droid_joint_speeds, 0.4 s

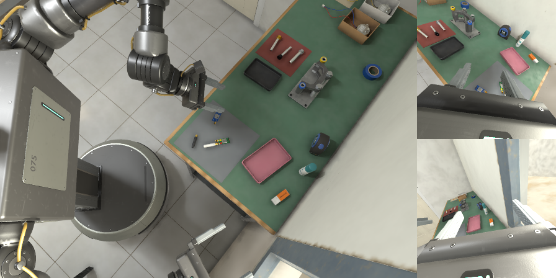R joints 18 48 3 138 -43 -33 -97, 544 -284 250, 90 42 -7, 42 -91 -5, 110. L joints 111 19 -116 133 -79 -52 18, 561 147 156, 81 -11 -57, -14 -99 -1, 68. Torso joints 611. Camera 490 -207 908, 3 29 -96, 100 -9 0

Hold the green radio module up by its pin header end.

[0.00, 0.00, 0.00, 0.00, 0.00, 0.00, -0.01, 0.00, -0.03, -0.47, -0.02, -0.68, 0.32, 0.77, 0.04, 0.49, 0.001]
